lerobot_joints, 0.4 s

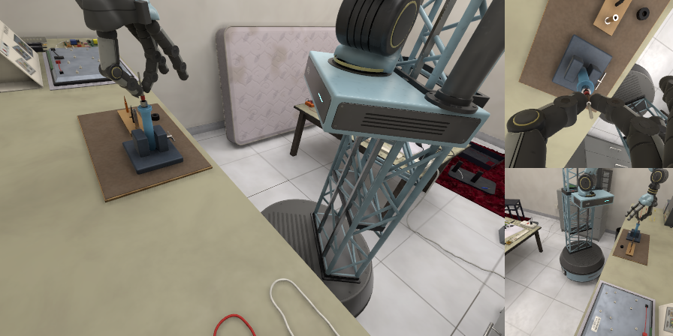R joints -43 23 -25 118 8 46 130, 560 182 1007, -5 -10 -99, -44 -89 11, 1, tips 0 -14 175, 30 96 176, 0 11 178, -30 96 176. Torso joints 516. Camera 323 682 1209, -3 -79 -61, -99 -5 10
{"j1.pos": -42.9, "j2.pos": 23.2, "j3.pos": -24.9, "j4.pos": 118.1, "j5.pos": 7.6, "j6.pos": 45.7, "j7.pos": 130.1, "grip.pos": 1, "thumb_x.pos": 0.0, "thumb_y.pos": -14.1, "thumb_z.pos": 175.2, "index_x.pos": 30.3, "index_y.pos": 96.5, "index_z.pos": 175.9, "middle_x.pos": 0.0, "middle_y.pos": 10.5, "middle_z.pos": 177.7, "ring_x.pos": -30.3, "ring_y.pos": 96.5, "ring_z.pos": 175.9, "t1.pos": 516.4}

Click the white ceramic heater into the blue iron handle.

{"j1.pos": -42.7, "j2.pos": 23.8, "j3.pos": -24.7, "j4.pos": 118.4, "j5.pos": 8.0, "j6.pos": 44.7, "j7.pos": 129.8, "grip.pos": 0, "thumb_x.pos": 0.0, "thumb_y.pos": -7.9, "thumb_z.pos": 172.3, "index_x.pos": 30.3, "index_y.pos": 96.1, "index_z.pos": 176.1, "middle_x.pos": 0.0, "middle_y.pos": -0.3, "middle_z.pos": 173.5, "ring_x.pos": -30.3, "ring_y.pos": 96.1, "ring_z.pos": 176.1, "t1.pos": 516.5}
